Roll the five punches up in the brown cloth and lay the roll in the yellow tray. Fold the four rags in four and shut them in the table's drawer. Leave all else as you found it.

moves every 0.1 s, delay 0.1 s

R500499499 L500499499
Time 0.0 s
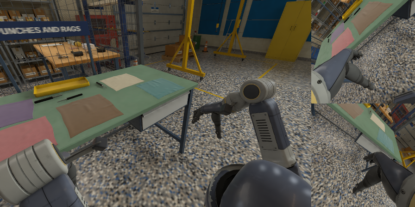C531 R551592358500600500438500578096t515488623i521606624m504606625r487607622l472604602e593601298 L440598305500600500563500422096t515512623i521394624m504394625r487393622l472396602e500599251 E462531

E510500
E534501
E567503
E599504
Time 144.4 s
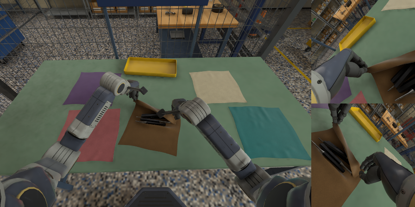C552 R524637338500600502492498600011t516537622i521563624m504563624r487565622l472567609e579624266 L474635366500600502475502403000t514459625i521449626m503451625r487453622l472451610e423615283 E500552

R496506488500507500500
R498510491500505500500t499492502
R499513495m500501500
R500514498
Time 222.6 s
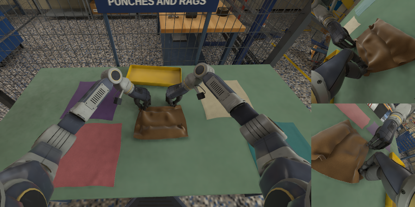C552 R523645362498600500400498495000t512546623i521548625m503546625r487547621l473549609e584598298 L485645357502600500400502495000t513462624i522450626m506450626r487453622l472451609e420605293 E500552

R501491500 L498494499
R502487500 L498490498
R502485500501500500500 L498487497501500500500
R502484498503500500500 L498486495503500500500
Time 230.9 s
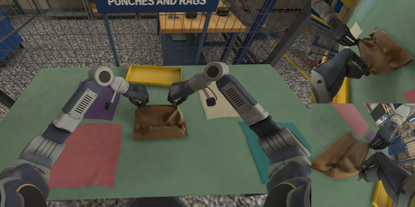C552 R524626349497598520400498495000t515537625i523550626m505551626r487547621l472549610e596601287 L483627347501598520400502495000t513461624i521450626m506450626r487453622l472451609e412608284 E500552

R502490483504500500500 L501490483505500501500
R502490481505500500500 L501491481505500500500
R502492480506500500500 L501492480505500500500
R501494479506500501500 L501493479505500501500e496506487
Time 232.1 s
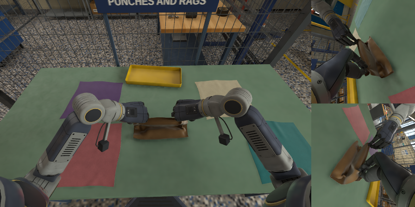C552 R526622324496589546400498495000t515537625i522550626m505551626r487547621l472549610e600614259 L485622321500589546400502495000t513461624i521450626m506450626r487453622l472451609e413621260 E500552

R501506479507500500500 L500507479507500501500
R501508479507500500500 L500508480507499501500e511510459
R501510481507500500500 L501509482507499501500e493498465
R501511484508500500500e502497459 L500511483507500501500e471485473
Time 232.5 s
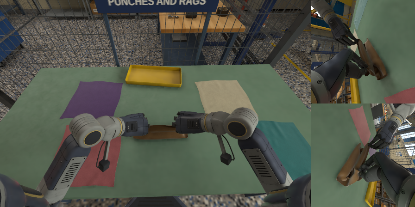C552 R527626316496583556400498495000t515537625i522550626m505551626r487547621l472549610e594620241 L485626314498583556400502494000t513461624i521450626m506450626r487453622l472451609e416625243 E500552

R501513485508500500500e516484461 L500514483508500500500e460476478
R501515484508500500500e524476464 L500516483508500500500e460472482
R501515485507500501500e526471471 L500516485507500500500e466473487
R501516488507500501500e528467482 L501516488507500500500e475477490
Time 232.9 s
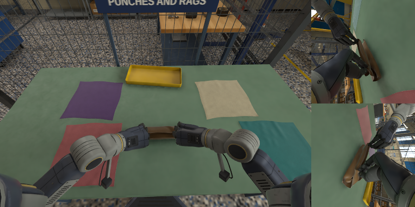C552 R527631311496576565400498495000t515538625i522550626m505551626r487547621l472549610e603610226 L485632309497575566400502494000t513461624i521450626m506450626r487453622l472451609e400614235 E500552

R501515491506500500500e525469491 L500515491506500501500e484483490
R501514492505500500500e520475496 L500514492505501501500e489487492
R501512494504500500500e515481498 L499514493503500501500e481482511
R501510495504499500500e510486499 L499510494503500500500e474476532
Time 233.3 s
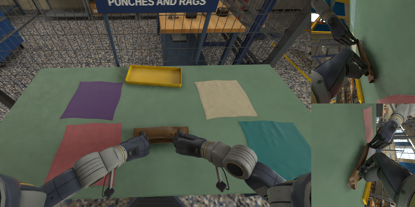C552 R527637308496571570400499495000t515538625i522550626m505551626r487547621l472549610e611600223 L485637306496571570400501494000t513461624i521450626m506450626r487453622l472451609e393607235 E500552

R500506497e506492500 L501504497e482482528
Le494494512
L500500500501500500500
hold
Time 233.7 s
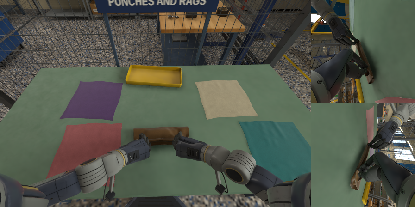C552 R527638308495569572400499494000t515538625i522550626m505551626r487547621l472549610e613598223 L486638305497570572400502495000t513461624i521450626m506450626r487453622l472451609e389602241 E500552

hold
L499499499
Le498498503
R500503499502501500500e502497499 L499502499e494491516
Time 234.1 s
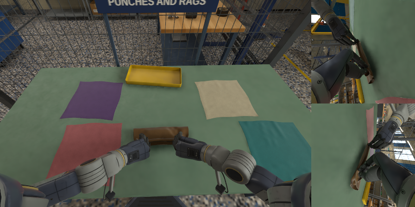C552 R527638308495569572400499494000t515538625i522550626m505551626r487547621l472549610e613598223 L485638305497569572400502495000t513461624i521450626m506450626r487453622l472451609e388602242 E500552

R500507499504501501500 L500504499502500500500e490485529
R500506499 Le493488523
hold
hold
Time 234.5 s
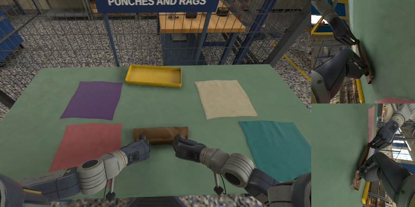C552 R527640308495567574400498495000t515538625i522550626m505551626r487547621l472549610e613597222 L485639305497568573400502495000t513461624i521450626m506450626r487453622l472451609e385597250 E500552

R501500499 L500499499
hold
hold
Re503497504 L499500499e499498503
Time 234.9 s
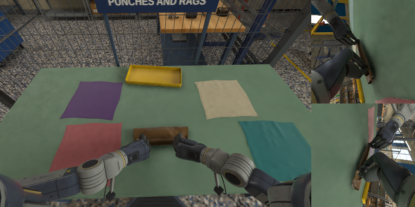C552 R527640308495567574400498495000t515538625i522550626m505551626r487547621l472549610e613597223 L486639305497568573400502495000t513461624i521450626m506450626r487453622l472451609e385597250 E500552

R501500499t503525489i498487494m499494496r500504501l500504500 Lt504476490i498513494m498506496r500496500l500496501e498495505
R502500499t501508496i499501499m499504498r500510501l499509500 L498500499t503494497i499498499m498496499r500490501l499491501e497493508
R502500498t500494499i499512500m499509498r500513500l500514500e506494505 L497500499t502508500i500488500m498486500r500487500l499485501e496491511
R502500498t500490500i499514500m500511499r500514499l500516500 L497500498t502511500i501487500m499486500r500486500l500488500e496487518
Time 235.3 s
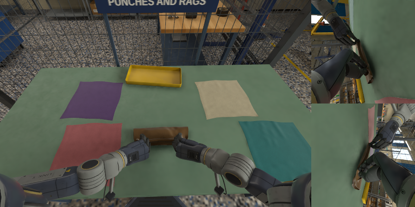C552 R528640308495567574400498495005t515537623i522557626m504557624r487558622l472560610e616594225 L485639305497568573400502495006t515463623i520443626m504441625r487442622l471440610e384594254 E500552

R502500499t500487501i498514499m500511500l501509500 Lt501513501i501487499m500488500e497485523
R502500499t500494501i499506500m500506501l501505500e505494505 L499499499t500506501i501495500m500496500l501495499
R502500499i499500500 Li500499500m500500499
Lt500499500m500502500
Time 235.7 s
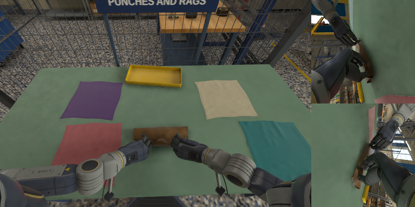C552 R529640308495567574400498495022t515528625i521566626m504565625r487565621l473567610e618592226 L484639305497568573400502495023t515472625i521434626m504434625r487435622l472433609e383590259 E500552

R501500498m500499500e503495504 Lt500499500i500501500m500501500
Re503495504
hold
hold
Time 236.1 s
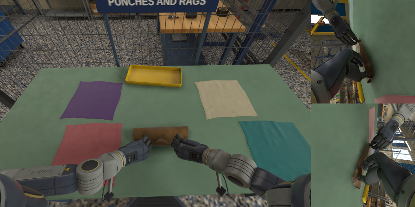C552 R529641307495567574400498495021t515528625i520565626m504565625r487565621l473567610e618591227 L484639305497568573400502495021t515471624i521435626m504435625r487435622l472433609e383590259 E500552

R500499499
R500499498
R500499495498499499500 L500499496499500499500
R500498492496499499500 L500498491496500499500
R501498489494500500500e507489505 L500498488494500500500
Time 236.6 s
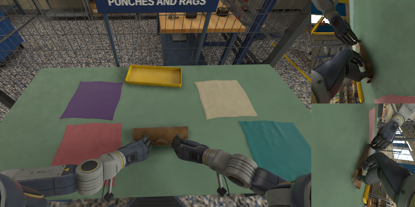C552 R529640305495570571400498494021t515528625i520565626m504565625r487565621l473567610e619589228 L484639303498571570400503495021t515471624i521435626m504435625r487435622l472433609e383590259 E500552

R501497486493500500500e507487506 L500497487493500500500
R501495486491500499500e509486510 L501495486491500500500
R501492488490500499500 L500492487490500500500
R501489492488500500500 L499489492488500499500
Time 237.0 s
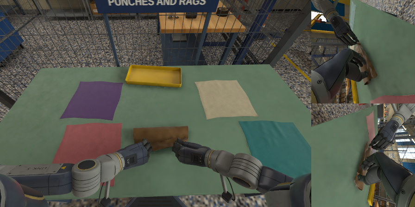C552 R530639300496578562400499494021t515528625i520565626m504565625r487565621l473567610e623583233 L484637298498579562400502494021t515471624i521435626m504435625r487435622l472433609e382585265 E500552

R501486495487500500500 L499486496487500499500
R501485497487500499500 L499484498487501499500
R501485498488500499500e506479527 L499485498488501499500
R501487498490500500500e503481520 L499487497490500500500
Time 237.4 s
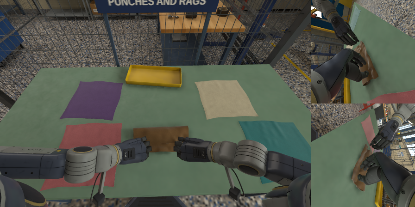C552 R531633298496589546400499495021t515528625i520565626m504565625r487565621l473567610e627572246 L484631296500589545400502495021t515471624i521435626m504435625r487435622l472433609e382569275 E500552

R500489498492500500500e502484517 L500489497492500500500
R500494498 L500493498495500499500
R500498499
R500499499500500500500
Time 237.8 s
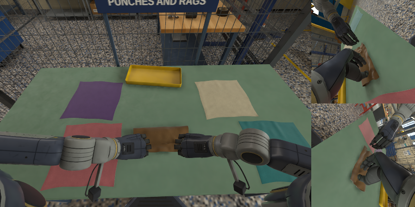C552 R531630297496592539400498495021t515528625i520565626m504565625r487565621l473567610e627568250 L484629295500593538400503495021t515471624i521435626m504435625r487435622l472433609e382561279 E500552

hold
hold
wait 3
R500501499
hold
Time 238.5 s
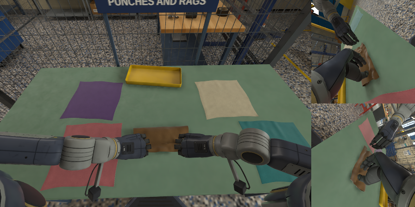C552 R531630297496592539400498495021t515528625i520565626m504565625r487565621l473567610e627568250 L484629295500593538400503495021t515471624i521435626m504435625r487435622l472433609e382561279 E500552

L500500499
hold
hold
R502498501499500500500t500495500i501505500m500505500r500506500l500505500 L501498502498497500500t500508500i500492500m500492500r500491500l500492500
R505497502497500500500 L502496506496494499500t500517500i500484500m500483500r500487500l500483500
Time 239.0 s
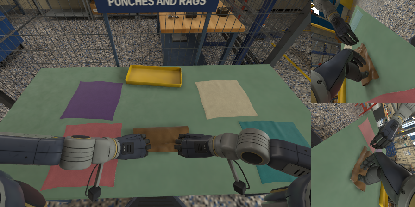C552 R531630298496592539400498495023t515528625i521566626m504565625r487566621l473568610e628567250 L484629296500593537400502493024t515473625i521433626m504433625r487433622l472431609e383561280 E500552

R509497504496500499500 L503494508495491499500t500524500i500477500m500477500r500481500l499478500
R510496505496500499500m500502500 L503494510494490499500t500518500m500484500r500486500l501484499
R511494505496500500500 L504493511493488498500m500491500r500488499
R512494506495500500500 L504492513493486498500l501498499
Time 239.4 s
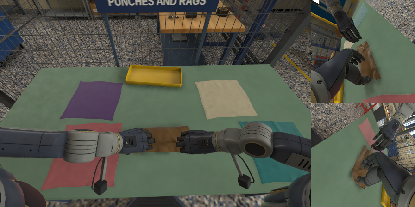C552 R535629299497594533400499495031t515524625i521570626m504570625r487571621l473572610e628559251 L485627299497596529402503480067t515494625i521412626m504412625r487415622l472409609e385561283 E500552

R513494507494499500500e501490500 L504491514492486498500e508498511
R514494507494499500500e500493499 L505491514492485498500e509498513
R514494507494500500500 L506493513493484498500
R514494507494500499500 L507496511495484498500
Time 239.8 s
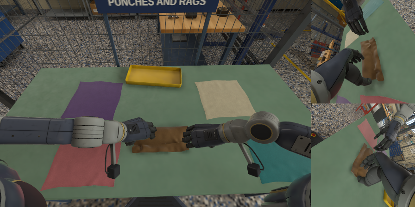C552 R541626303497597524400498494031t515524625i521570626m504570625r487571621l473572610e628556250 L487623306495599515410502456071t515496625i521411626m504411625r487410621l473411609e388562288 E500552

R515495507494500499500 L509498510497484497500
R515495506494500500500 L510500509499483497500
R514496506494501500500 L510501507500483498500
R514496507495501500500 L510501507500483498500
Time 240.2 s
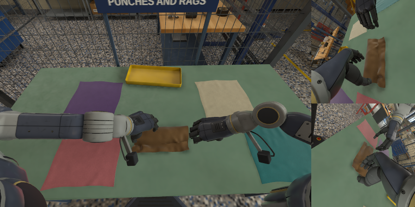C552 R547624305497599516400498494031t515524625i521570626m504570625r487571621l473572610e628557250 L491623310495599511423503437071t515496625i521411626m504411625r487410621l473411609e395571294 E500552

R515497506496501500500 L510501508500482497500e522516516
R515498506497502499500e500498499 L510501507499482497500
R515498506497502499500e500497500 L511501507499483498500
R516498506498502500500e500497498 L510501507499483498500
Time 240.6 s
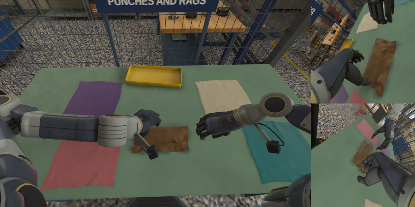C552 R554623308498599510400498497031t515524625i521570626m504570625r487571621l473572610e628556249 L496623313497600508442505418071t515496625i521411626m504411625r487410621l473411609e405577301 E500552

R515499506498502500500 L510501507500483498500
R515500505497502500500 L510501507500483498500
R515500505497502500500 L510502507499483497500
R515500506497502499500 L510502507499483497500
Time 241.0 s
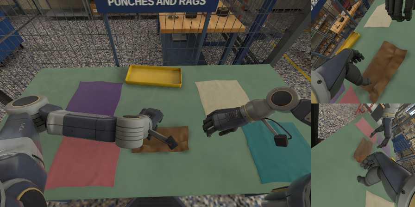C552 R562623311498600506400498500031t515524625i521570626m504570625r487571621l473572610e628557248 L501624317499600506469505405071t515496625i521411626m504411625r487410621l473411609e416584306 E500552

R514499506497502499500 L509503506500483498500
R514499505498502500500 L508505505500484499500
R512500504498502500500e500499501 L507507504501486499500
R510499503e500497503 L506508502502488500500e519506504
